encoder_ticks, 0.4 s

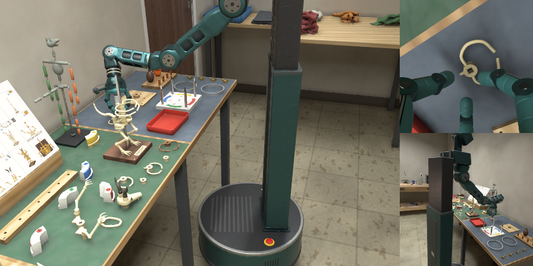R joints 7 44 55 40 -110 79, 584 2 842, 0 0 -100, 24 -97 0, 36, tips 0 -27 152, 22 13 152, -23 13 152. Torso joints 656. Base. Camera 91 1502 1592, 8 -86 -50, -100 -7 -4
2131,2544,2675,2499,795,2948,36,0,-27,152,22,13,152,-23,13,152,656,0,0,2048

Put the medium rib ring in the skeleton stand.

2132,2581,2496,2476,902,2858,36,0,-26,152,23,13,152,-23,13,152,656,0,0,2048
